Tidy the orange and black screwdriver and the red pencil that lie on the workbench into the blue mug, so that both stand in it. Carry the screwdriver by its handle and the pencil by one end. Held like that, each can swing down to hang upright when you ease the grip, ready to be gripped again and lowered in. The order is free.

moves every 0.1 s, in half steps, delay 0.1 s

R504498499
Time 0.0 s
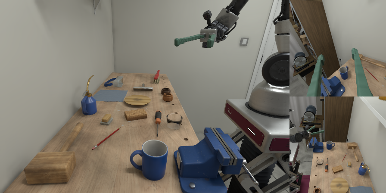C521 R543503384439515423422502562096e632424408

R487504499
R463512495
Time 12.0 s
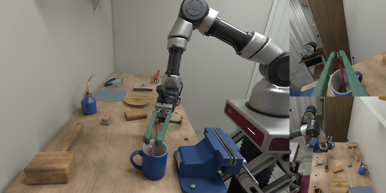C521 R511563335471510405404501529033e557476425

hold
hold
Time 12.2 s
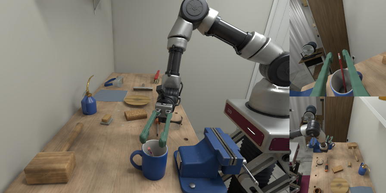C521 R511563335471510405404501529034e557476425

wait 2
R507486521
R512472545
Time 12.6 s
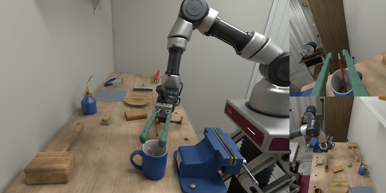C521 R511562335472510405404501529034e558475426

R516468573503500500500
R517472592506498500500
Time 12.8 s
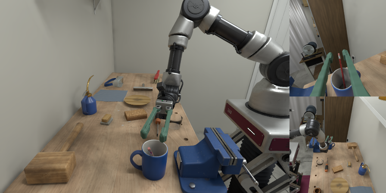C521 R513559342471511405404501529034e562470430

R518482606511496500500
R515490614516494498506
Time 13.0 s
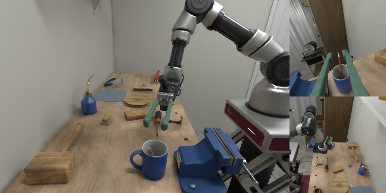C521 R514556352472514405404500529034e567465434

R515496617520494497500
R516504616523494497505
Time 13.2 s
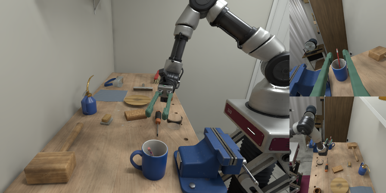C521 R516556365474520406404500527040e572461437

R516510618527492495500
R514516619527490495504
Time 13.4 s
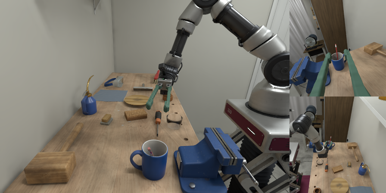C521 R518557378476529407403499525045e576457439

R514522616527490495500
R515528614530492495505
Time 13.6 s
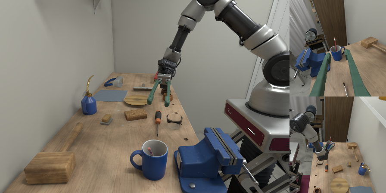C521 R520558391480539410402499521049e578456440

R514536616530492495500
R512542612530490495504
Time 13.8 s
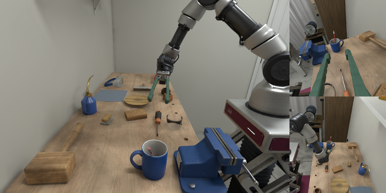C521 R521562403483549414402498519054e579456441

R511554607528490494500
R512564597527492495500
